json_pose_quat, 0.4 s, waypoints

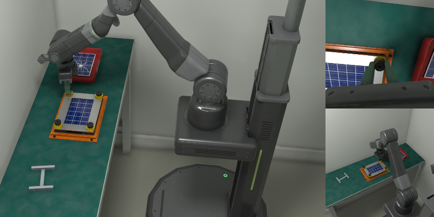R 611 -102 60, -1 0 -100, 18 -98 0, 23. Base. Camera 167 1401 1376, 3 -74 -68, -100 -8 4
{"arm": {"position": [0.611, -0.102, 0.060], "rotation": [0.000, 0.996, 0.091, -0.003], "gripper": 0.023}, "base": [0.000, 0.000, 0.000]}

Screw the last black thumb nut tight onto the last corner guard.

{"arm": {"position": [0.610, -0.101, 0.059], "rotation": [-0.001, 0.925, -0.381, -0.003], "gripper": 0.017}}
